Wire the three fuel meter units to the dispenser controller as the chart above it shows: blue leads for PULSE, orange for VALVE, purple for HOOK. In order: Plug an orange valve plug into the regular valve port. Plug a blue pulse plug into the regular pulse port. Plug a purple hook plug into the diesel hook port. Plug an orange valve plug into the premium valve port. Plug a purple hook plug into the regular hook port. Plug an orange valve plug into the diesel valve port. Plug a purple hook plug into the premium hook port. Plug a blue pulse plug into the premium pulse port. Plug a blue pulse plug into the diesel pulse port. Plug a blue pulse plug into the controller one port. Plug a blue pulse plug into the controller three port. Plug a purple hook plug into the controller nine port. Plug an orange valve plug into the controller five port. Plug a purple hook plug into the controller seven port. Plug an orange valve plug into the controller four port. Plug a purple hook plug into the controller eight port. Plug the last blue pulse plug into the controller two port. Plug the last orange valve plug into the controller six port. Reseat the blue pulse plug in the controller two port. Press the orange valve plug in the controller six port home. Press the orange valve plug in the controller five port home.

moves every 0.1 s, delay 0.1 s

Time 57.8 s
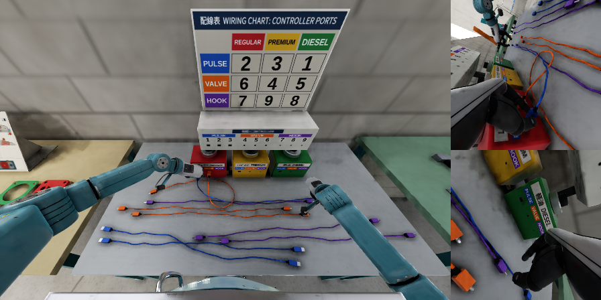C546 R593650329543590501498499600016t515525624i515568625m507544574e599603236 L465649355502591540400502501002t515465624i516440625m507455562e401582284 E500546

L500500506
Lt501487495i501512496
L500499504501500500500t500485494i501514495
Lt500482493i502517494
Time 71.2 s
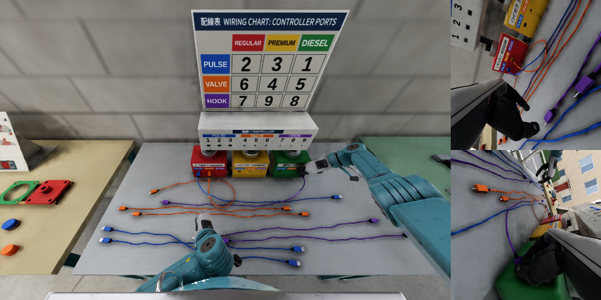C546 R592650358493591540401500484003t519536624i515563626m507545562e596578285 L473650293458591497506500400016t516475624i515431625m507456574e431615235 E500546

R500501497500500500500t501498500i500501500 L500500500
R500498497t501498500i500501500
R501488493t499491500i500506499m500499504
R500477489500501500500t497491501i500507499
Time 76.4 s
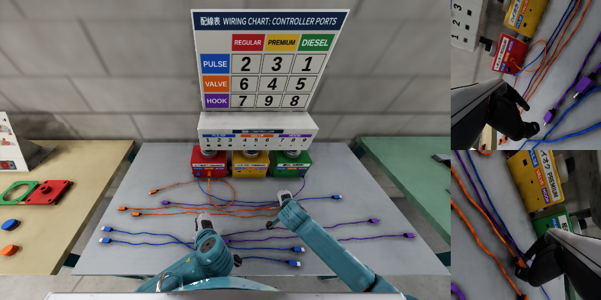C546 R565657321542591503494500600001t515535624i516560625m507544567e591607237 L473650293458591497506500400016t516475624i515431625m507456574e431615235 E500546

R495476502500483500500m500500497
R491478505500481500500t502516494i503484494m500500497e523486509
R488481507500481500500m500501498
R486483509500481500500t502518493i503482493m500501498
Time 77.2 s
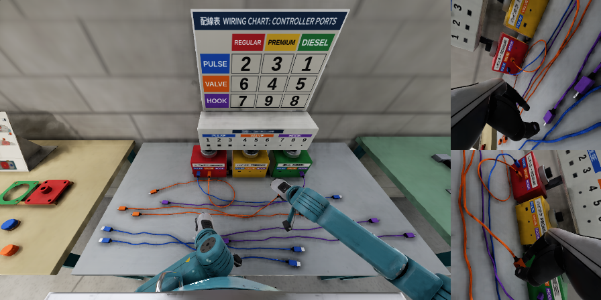C546 R554642328535590525443500582002t515536624i516560625m507545563e604598247 L473650293458591497506500400016t516475624i515431625m507456574e431615235 E500546

R482494513499481501500t502521491i503479491
R481495514500481500500t503522491i502478490
R481497514500481500500
R480499514500481501500
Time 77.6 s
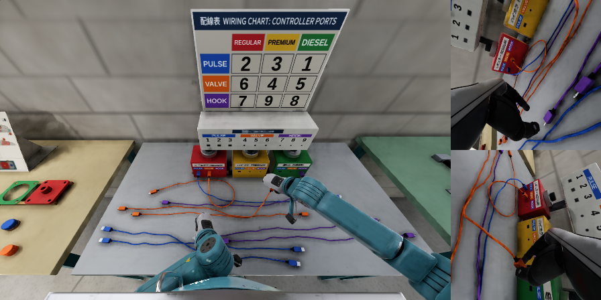C546 R545640335526591533420501560001t515536623i516559625m507545563e605595255 L473650293458591497506500400016t516475624i515431625m507456574e431615235 E500546

R481500514500481501500
R481501513500481500500
R480501513500481500500
R480502514500482501500
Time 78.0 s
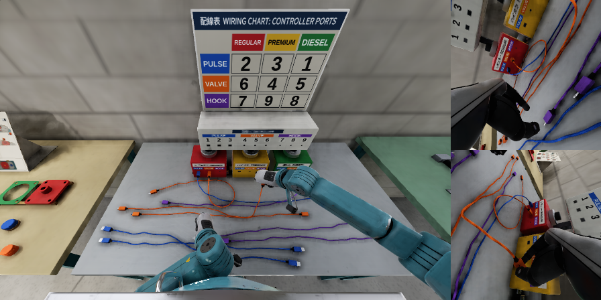C546 R537640340517591539408501539001t515536623i516559625m507545563e603591264 L473650293458591497506500400016t516475624i515431625m507456574e431615235 E500546

R482503515500482501500
R483505515500481500500
R486508516500481500500
R492513516500482500500
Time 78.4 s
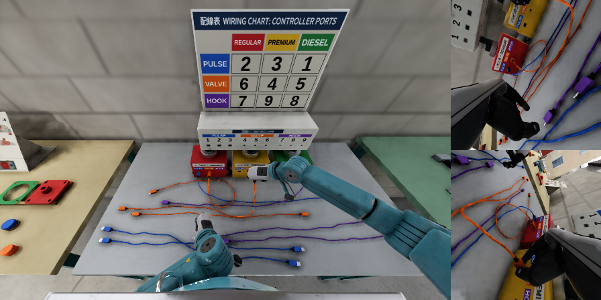C546 R530643347506591542401500513001t515536623i516559625m507545563e599587274 L473650293458591497506500400016t516475624i515431625m507456574e431615235 E500546

R497516515500486500500
R499518514500493500500
R499515511
hold
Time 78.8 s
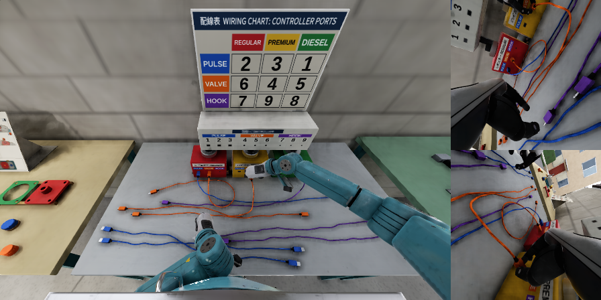C546 R528650353500591542400500500001t515536623i516559625m507545563e593587280 L473650293458591497506500400016t516475624i515431625m507456574e431615235 E500546

hold
hold
hold
R500501502498502500500
R500501504496504500500
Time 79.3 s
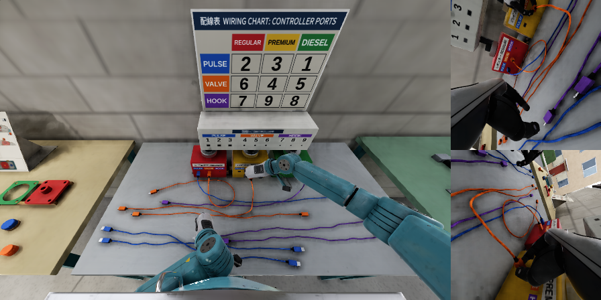C546 R528650353501591542400500501001t515536623i516559625m507545563e592588280 L473650293458591497506500400016t516475624i515431625m507456574e431615235 E500546

R500501506
R500500506
R500500506
R500500506
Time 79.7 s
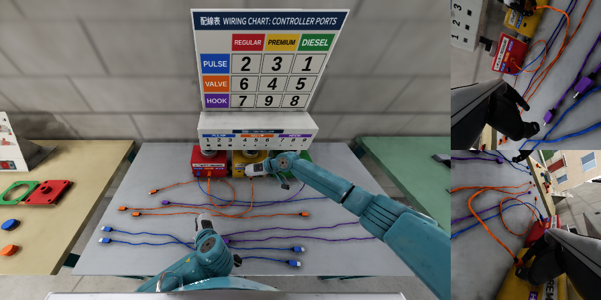C546 R528650355502592539400500504001t515536623i516559625m507545563e590587282 L473650293458591497506500400016t516475624i515431625m507456574e431615235 E500546

R500500504
hold
hold
R502500504500497500500t503525489i504476489
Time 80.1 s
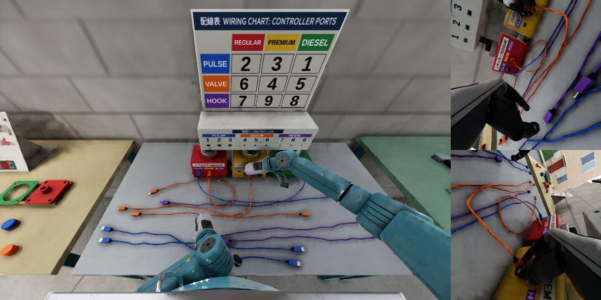C546 R528650356502592539400500504001t516536624i516559625m507545563e590587282 L473650293458591497506500400016t516475624i515431625m507456574e431615235 E500546

R502500506500494500500t504526489i505475489
R502500506500492500500i504475488
R502500507501493500500
R503500508501494500500
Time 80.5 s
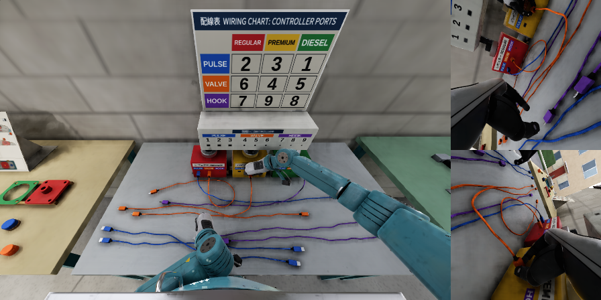C546 R529650357498592538400500495001t518536624i516559625m507545563e588587284 L473650293458591497506500400016t516475624i515431625m507456574e431615236 E500546

R504500508501494500500t500525489
R504500508501494500500
R503501508501495500500
R503501508500495500500
